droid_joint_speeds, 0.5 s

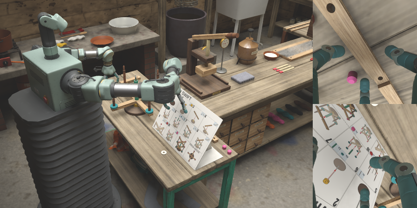R joints 99 57 -103 102 -117 101 88, 484 -336 989, 0 0 -100, -26 97 0, 95, tips 0 -86 145, 15 9 147, -54 31 147. L joints 55 44 -62 73 -146 102 74, 546 363 799, 0 0 -100, 14 99 0, 72, tips 0 44 147, 38 -22 147, -38 -22 147. Torso joints 403. Base. Camera -501 -1344 1959, 54 62 -56, 75 -66 -1

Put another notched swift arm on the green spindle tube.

[0.00, 0.00, 0.00, 0.00, 0.00, 0.00, 0.00, 0.33, 0.000, 0.000, 0.000, 0.000, 0.000, 0.000, 0.000, 0.000, 0.000, -0.04, -0.03, 0.01, -0.07, 0.00, -0.07, 0.00, 0.49, 0.000, 0.000, 0.000, 0.000, 0.000, 0.000, 0.000, 0.000, 0.000, 0.000, 0.000, 0.000, 0.000]
